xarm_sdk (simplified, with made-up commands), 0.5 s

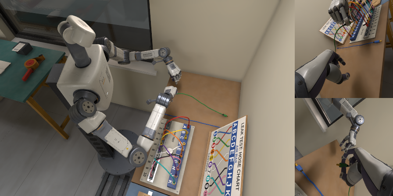R 489 63 178, 34 19 -92, 0 98 20, 1, tips 17 35 105, 25 56 108, 7 46 62, -10 43 56, -22 42 51. L 515 248 117, 19 -15 -97, -45 86 -22, 17, tips 15 -24 124, 16 -69 126, 7 -44 74, -10 -40 66, -21 -39 59. Base. Camera 444 -677 1203, -9 58 -81, 100 4 -8
right.set_servo_cartesian([489.2, 63.1, 177.7, 167.9, 19.2, 175.7])
right.set_gripper_position(8)
right.move_thumb(16.6, 34.9, 105.4)
right.move_index(25.1, 56.0, 108.0)
right.move_middle(6.7, 45.6, 62.1)
right.move_ring(-10.1, 42.6, 55.5)
right.move_little(-21.9, 42.0, 50.5)
left.set_servo_cartesian([515.3, 247.8, 117.2, -167.0, 5.3, -151.2])
left.set_gripper_position(150)
left.move_thumb(14.9, -24.5, 124.5)
left.move_index(15.5, -69.1, 125.6)
left.move_middle(6.7, -43.7, 74.4)
left.move_ring(-9.7, -40.3, 65.8)
left.move_little(-21.3, -38.7, 59.4)
base.move(0.0, 0.0, 0.0)

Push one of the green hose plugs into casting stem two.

right.set_servo_cartesian([503.2, 8.7, 224.2, 166.9, 38.4, 185.7])
right.set_gripper_position(0)
right.move_thumb(20.5, 46.3, 100.1)
right.move_index(21.1, 43.0, 99.0)
right.move_middle(6.7, 45.6, 62.0)
right.move_ring(-10.3, 43.9, 54.9)
right.move_little(-21.2, 41.2, 51.1)
left.set_servo_cartesian([594.5, 213.1, 116.8, -168.9, 0.7, -145.4])
left.set_gripper_position(151)
left.move_thumb(15.0, -24.4, 124.5)
left.move_index(15.5, -69.2, 125.5)
left.move_ring(-9.8, -39.8, 66.1)
left.move_little(-21.0, -38.7, 59.6)
